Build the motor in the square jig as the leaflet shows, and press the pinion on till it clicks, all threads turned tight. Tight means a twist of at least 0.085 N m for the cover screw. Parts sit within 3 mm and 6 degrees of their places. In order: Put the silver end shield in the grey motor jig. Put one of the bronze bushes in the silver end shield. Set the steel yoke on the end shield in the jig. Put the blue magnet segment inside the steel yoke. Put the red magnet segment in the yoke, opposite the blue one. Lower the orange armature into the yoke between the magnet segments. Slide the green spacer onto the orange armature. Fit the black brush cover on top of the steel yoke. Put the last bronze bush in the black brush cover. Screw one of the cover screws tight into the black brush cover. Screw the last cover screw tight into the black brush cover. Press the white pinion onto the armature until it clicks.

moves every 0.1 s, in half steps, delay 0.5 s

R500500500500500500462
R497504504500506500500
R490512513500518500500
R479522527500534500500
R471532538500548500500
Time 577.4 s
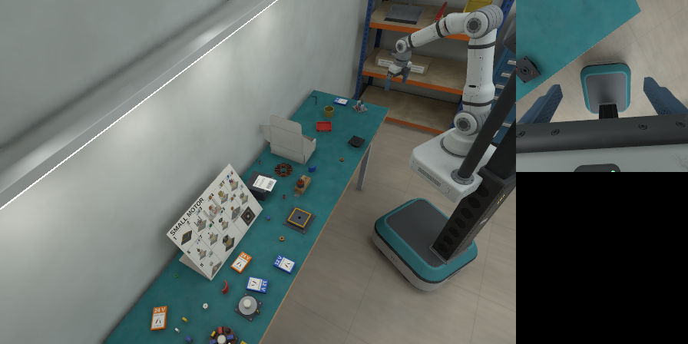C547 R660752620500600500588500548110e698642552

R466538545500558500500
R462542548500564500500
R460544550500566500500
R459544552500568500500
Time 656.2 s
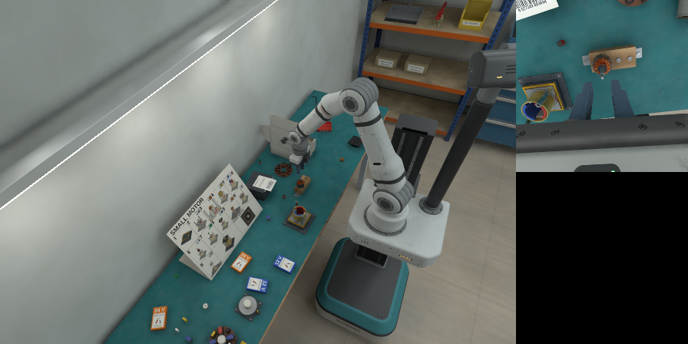C547 R521779504500600500557500582024e565649463

R500540500
R500522500
hold
R500500500
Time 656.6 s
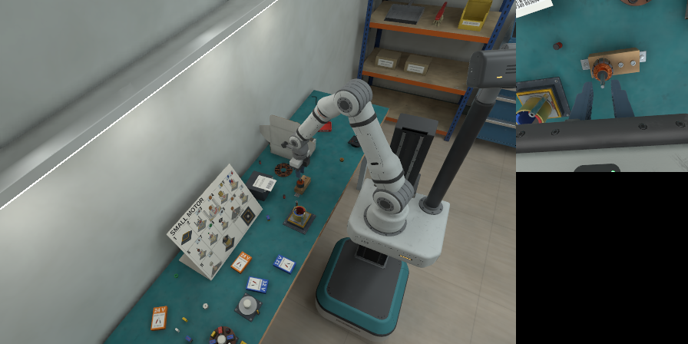C547 R521787504500600500557500582024e562652466

R500498500500500500476
hold
hold
hold
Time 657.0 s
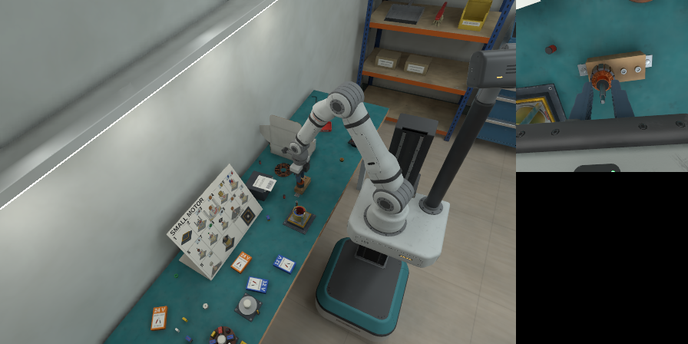C547 R521795504500600500558500582024e557657471

hold
hold
hold
hold
R500480498
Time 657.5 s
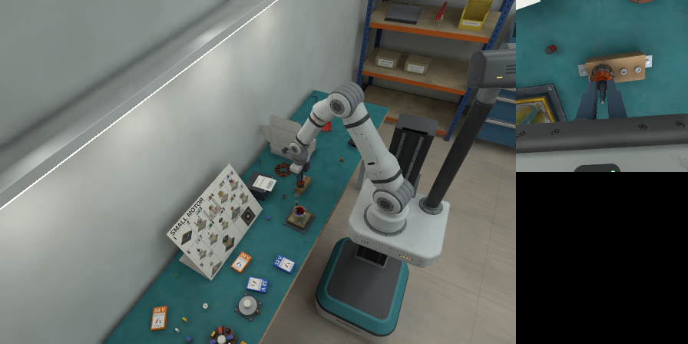C547 R521794504500600500558500582008e557657471

R500456498
R499426496
R498406488
R495402462
R493412434
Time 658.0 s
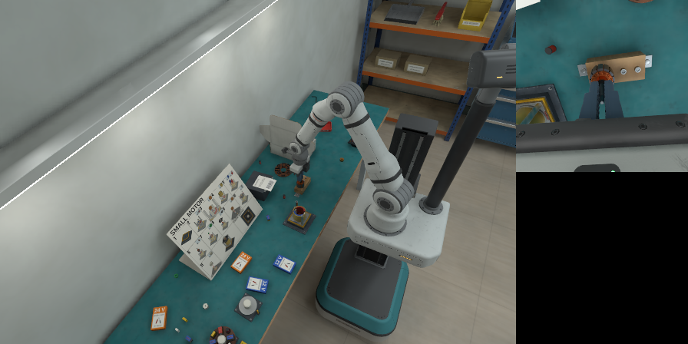C547 R521794504500600500558500582007e557657471

R490434409
R488454397
R487474389
R487486387
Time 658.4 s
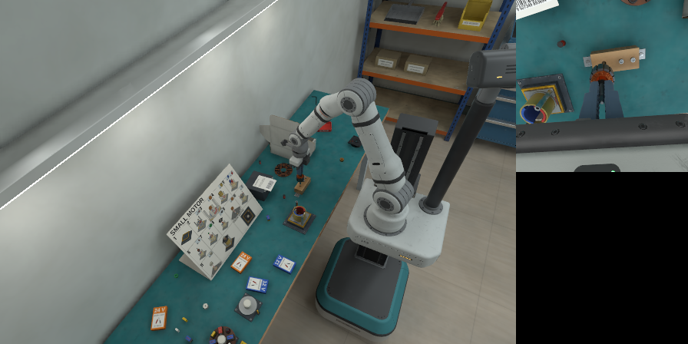C547 R521779502499600500558500582007e564650464

R487496391
R489502403
R493512430
R496518456
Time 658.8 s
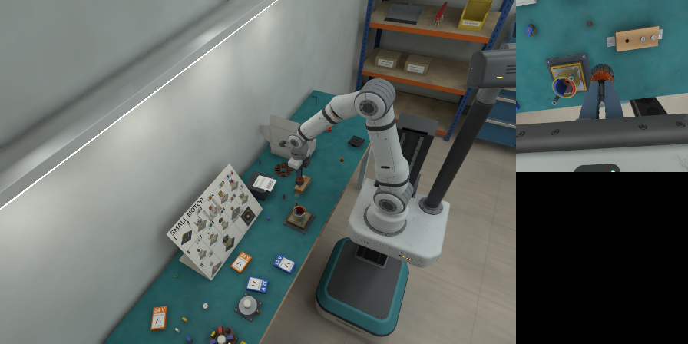C547 R519766483500600500558500582007e573643449

R497514480
hold
hold
hold
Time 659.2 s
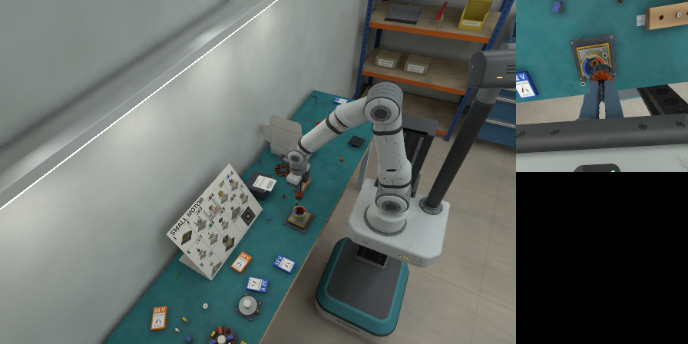C547 R516766462500600500557500582007e577640440

R500516500
R500534500
R502550500
R502554500502500500500
R502550500
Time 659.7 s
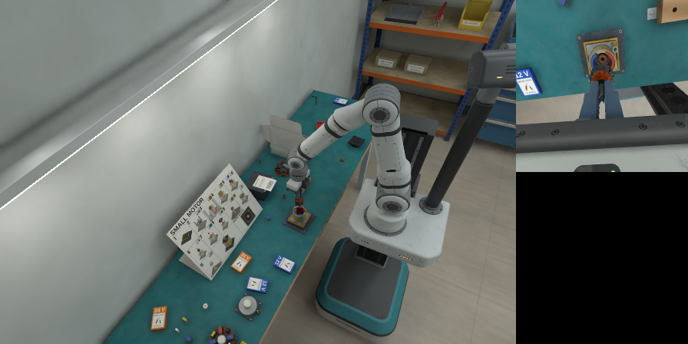C547 R516768458499600500558501582007e575641438

R500542500
R500542500
R500544500
R500542500
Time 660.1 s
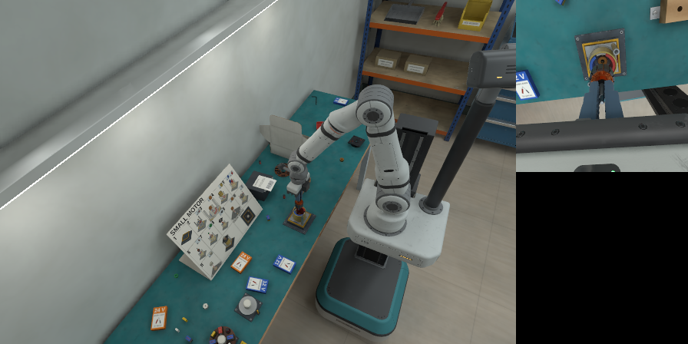C547 R516775458500600500558500582007e570642440

R500534500
R502518500
hold
R500500500
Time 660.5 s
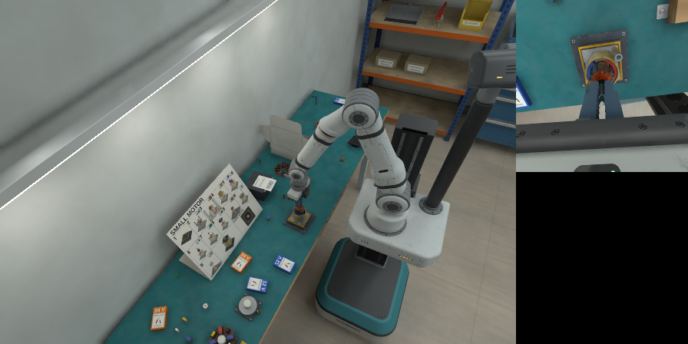C547 R516785458499600501558500582007e561646443

hold
R500500500500500500511
hold
hold
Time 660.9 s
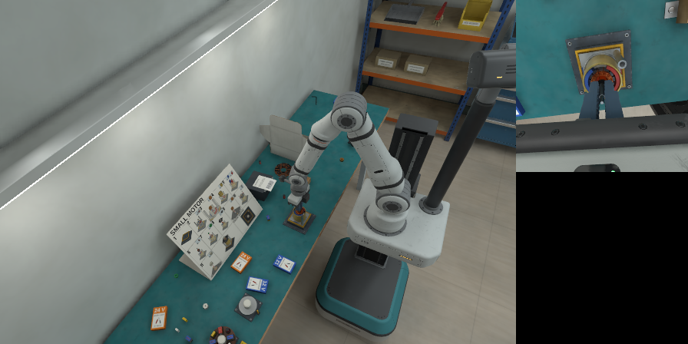C547 R516792458500600501558500582007e555650445

hold
hold
hold
R500482500
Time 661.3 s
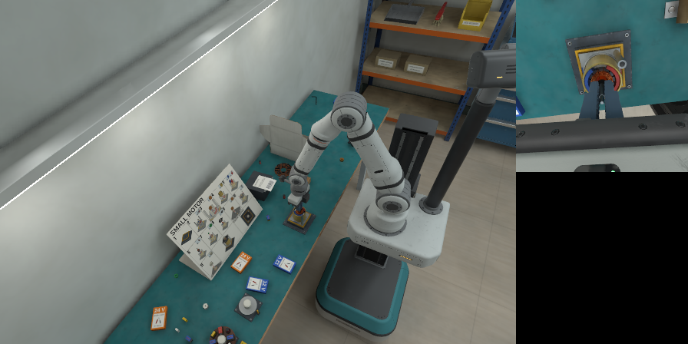C547 R516792458500600501558500582007e554650445

R500462500
R498444498
R492440497500502500500
R468454488500508500500
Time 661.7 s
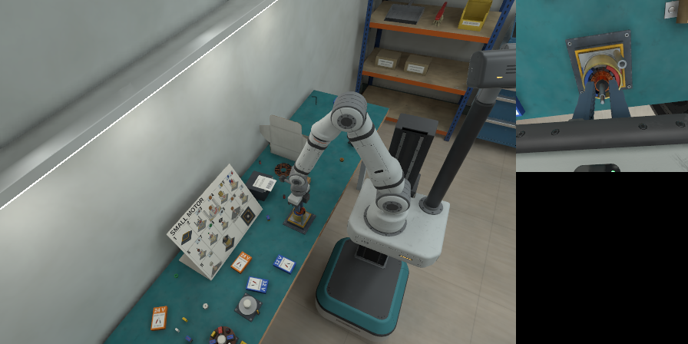C547 R516792458499600501558500582018e554650445

R444476477502514500514
R419498467504520501500
R404510463506524503500
R406516462504526503500
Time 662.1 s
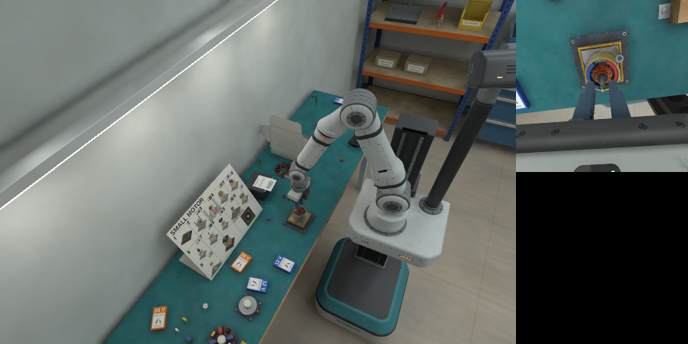C547 R516784458499600501558500582018e560646443

R417518467504522503500
R438516474503516504500
R459512481502512502500
R479506493
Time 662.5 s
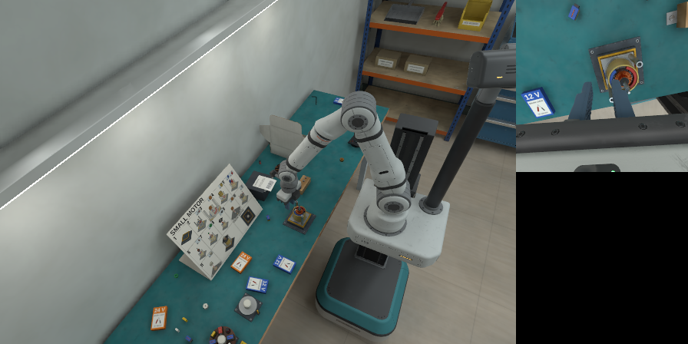C547 R503780453499600503567499575030e560646440

hold
hold
hold
hold
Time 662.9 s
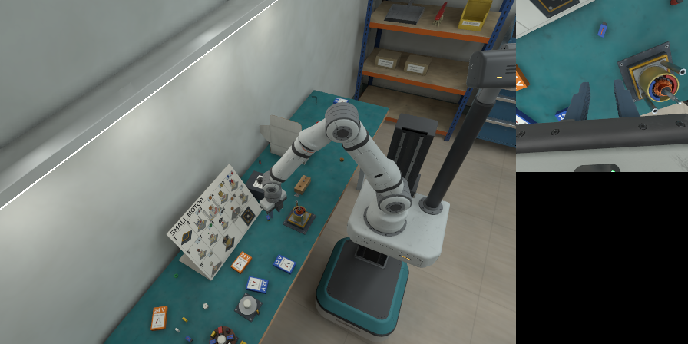C547 R488783447498600506577498564032e548652437

B504500499
B511500496
B519500493
B526500488
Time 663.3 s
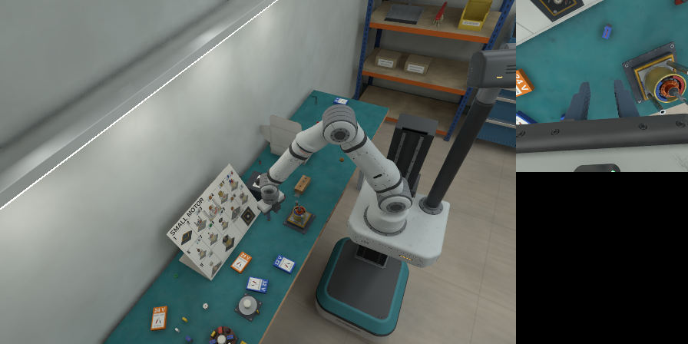C547 R486783446498600506578497563032e546654436

B533499484
B540499480
B545499478
B550499476
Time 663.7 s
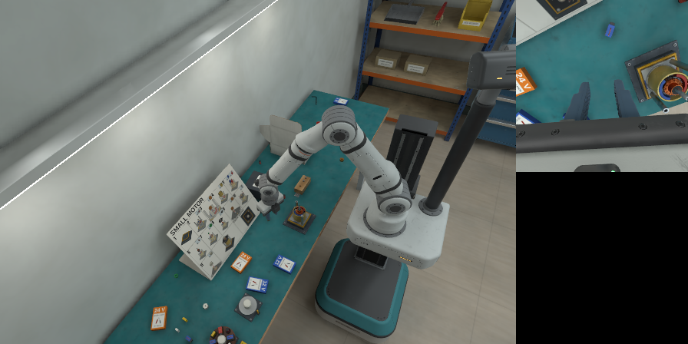C547 R484783444498600506578498563032e545654434

B553499474
B555498473
B555498471
B555498472
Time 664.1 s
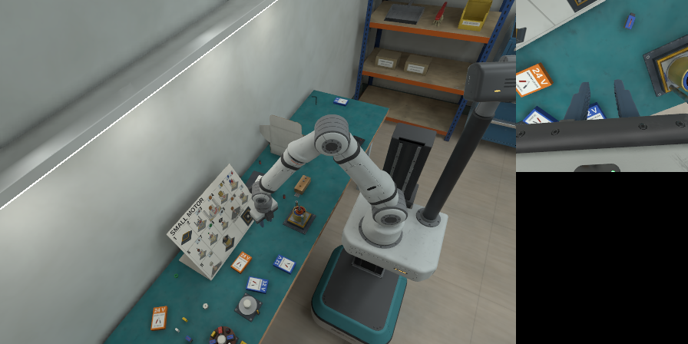C547 R477783435498600506579498561032e538654425

B553497474
B550497475
B545497479
B540496483
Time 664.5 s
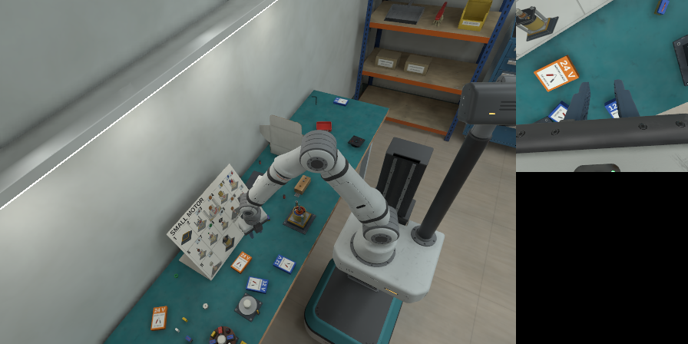C547 R466783422498600507582498557032e527654409

R500500500 B534496488
B527496493
B519496501
B511496504
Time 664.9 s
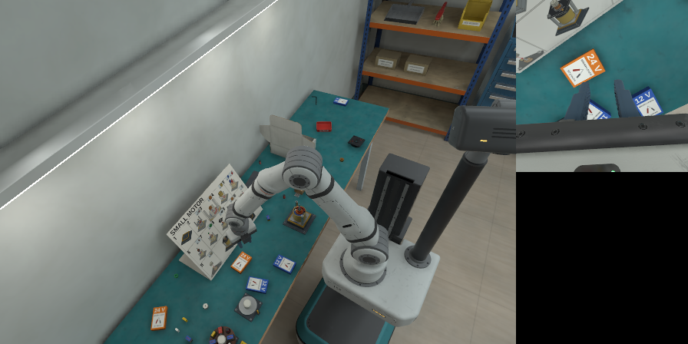C547 R455783412499600507586497551032e514654395

hold
hold
hold
hold
